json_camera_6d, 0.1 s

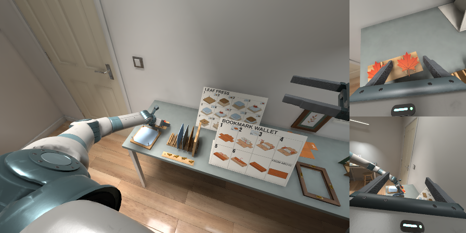R 375 -90 461, -78 -36 51, 62 -55 56, 128. L -97 46 1107, 31 16 94, 87 33 -35, 108. Base. Camera 833, 0 -72 -70
{"right": {"position": [0.375, -0.090, 0.461], "rotation": [-0.082, -0.753, -0.653, 0.623, -0.550, 0.556], "gripper": 0.128}, "left": {"position": [-0.097, 0.046, 1.107], "rotation": [0.368, -0.929, 0.033, 0.875, 0.335, -0.350], "gripper": 0.108}, "base": [0.000, 0.000, 0.000]}

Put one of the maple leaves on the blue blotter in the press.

{"right": {"position": [0.375, -0.090, 0.461], "rotation": [-0.081, -0.752, -0.654, 0.623, -0.550, 0.556], "gripper": 0.128}, "left": {"position": [-0.097, 0.047, 1.107], "rotation": [0.368, -0.929, 0.034, 0.875, 0.334, -0.350], "gripper": 0.095}, "base": [0.000, 0.000, 0.000]}
